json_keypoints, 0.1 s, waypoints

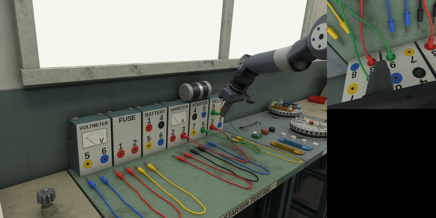R 655 -98 135, 42 8 -90, -20 98 -1, 0. Base. Camera -78 557 423, 85 -44 -28, -45 -89 3
{"arm": {"points": [604.5, -107.2, 243.2, 657.2, -107.5, 134.9, 653.3, -87.8, 134.8]}, "base": [0.0, 0.0, 0.000]}

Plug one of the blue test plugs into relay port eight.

{"arm": {"points": [602.8, -103.6, 241.3, 658.1, -115.7, 133.3, 649.5, -72.6, 133.0]}, "base": [-0.1, 0.5, 0.000]}
